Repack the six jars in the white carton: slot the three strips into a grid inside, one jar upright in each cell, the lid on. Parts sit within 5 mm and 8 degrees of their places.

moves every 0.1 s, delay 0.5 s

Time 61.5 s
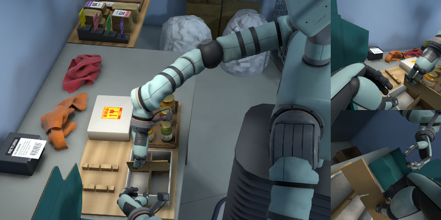C545 R479723417482598500496499400000t512532604i518543606m504544605e533679495 L482711384528562574594497467015t513474605i518447605m504447606e560705325

R500505500495500501500e502505503
R501508501496499501500e501504501
R501510500497499500500e501503498
R501509500e501502497
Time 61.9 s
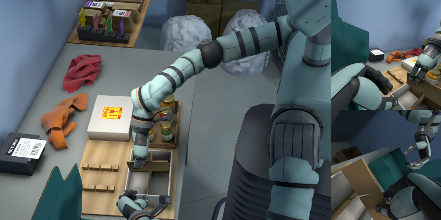C545 R479723417482598500496499400000t512532604i518543606m504544605e533680496 L482712383526564572594499467015t513474605i518447605m504447606e561705325

R500506501e500500496
R499505501e500499495
R499506501500500502500e499500496
R502508501501500506500
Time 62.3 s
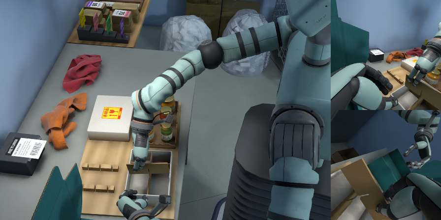C545 R479726417482598494496493400000t512532604i518543606m504544605e534681497 L482711383526564572594499467015t513474605i518447605m504447606e560705325

R505511501501500510500
R507515500501500511500
R506517500500500509500
R504516500
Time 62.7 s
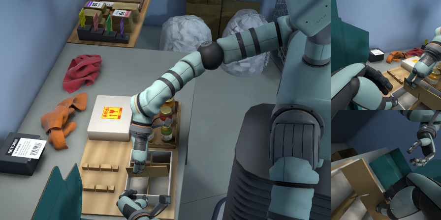C545 R478730416482598493497493400000t512532604i518543606m504544605e534682496 L482711383526564572594499467015t513474605i518447605m504447606e561705325

R501514501500500499500 L501498500
R501510501
R501504500500500499500t501507498i500495498m500498499
Rt500502499i500498499m500499499
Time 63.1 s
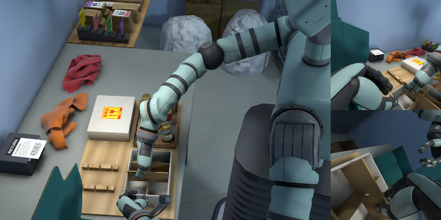C545 R479736417468595494497493400000t512532604i518543606m504544605e535684499 L482711383526564572594499467015t513474605i518447605m504447606e560705325

R502499501t500499500i500501500m500501500
Rt500499500i500502500m500501500
Rt500498500i500502500m500502500
Rt500498500i500503500m500503500
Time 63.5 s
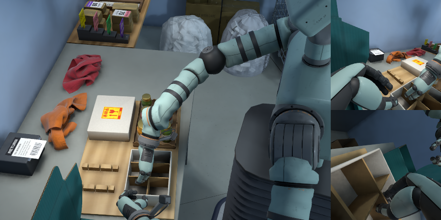C545 R479742417468595494498493400000t512532604i518543606m504544605e537689498 L482711383526564572594499467015t513474605i518447605m504447606e560705325

Rt500494500i500507500m500507500
Ri500508500m500507500
Rt501497500i500506500
hold
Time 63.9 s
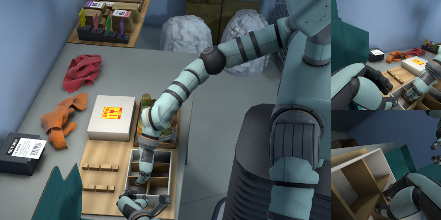C545 R479743417468595494497493400002t512531604i518545606m504545605e537689498 L482711383526564572594499467015t513474605i518447605m504447606e560705325

hold
hold
hold
hold
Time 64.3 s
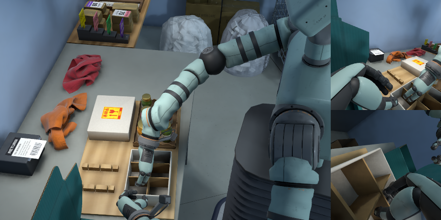C545 R479743417468595494497493400013t512526604i518551606m504552605e537689498 L482711383526564572594499467015t513474605i518447605m504447606e560705325

R502492503499502499500
R503483508498504498500
R505470518495508495500
R507461528491513492500e498483541
R509467536488517490500
R511479541487519489500t500497500i500502500m500503500
R512490542487520488500t500492500i500508500m500508500
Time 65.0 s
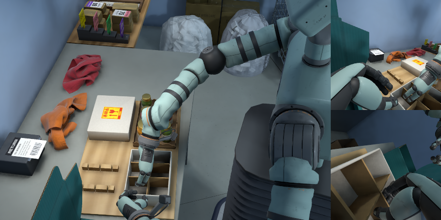C545 R479742417469595494496492400015t513526604i518553606m504553605e536688499 L482711383526564572594499467015t513474605i518447605m504447606e560705325

R511497543487520488500t500486500i500513500m500513500
R511499543486520488500t500483500i500517500m500517500
R512499543486520488500t500485500i500514500m500514500
R512499543487520488500
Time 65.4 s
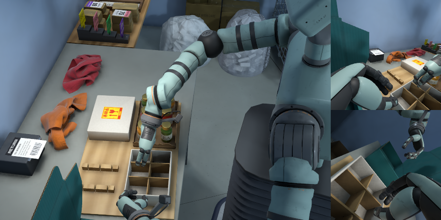C545 R481728428478597488476482404015t513526604i518553606m504553605e536683516 L482711383526564572594499467015t513474605i518447605m504447606e560705325

R512500542487520488500
R511500542487521488500
R511500542487520488500
R512500542487520488500
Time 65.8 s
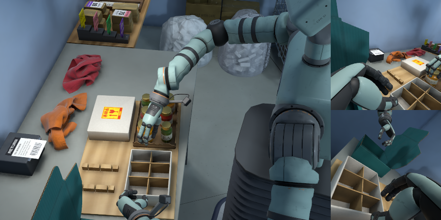C545 R486726446489596473445472422039t513514605i518565606m503565605e545687536 L482711383526564572594499467015t513474605i518447605m504447606e560705325

R512499542487520488500
R512499542487520488500
R512500542487520489500
R512500540487519489500
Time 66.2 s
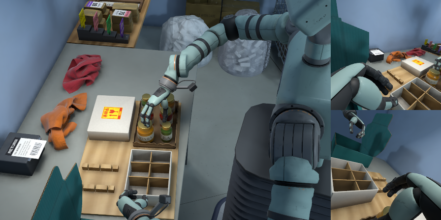C545 R490726465496590457418472450057t513505604i518573606m503574605e560691551 L482711383526564572594499467015t513474605i518447605m504447606e560705325

R511500536488518490500
R508500528492514492500
R506499517495508495500
R503499508497504498500
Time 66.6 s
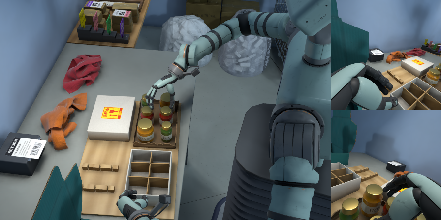C545 R494726484496580441403483483057t513504604i518573606m503574605e575692561 L482711383526564572594499467015t513474605i518447605m504447606e560705325

hold
hold
hold
hold
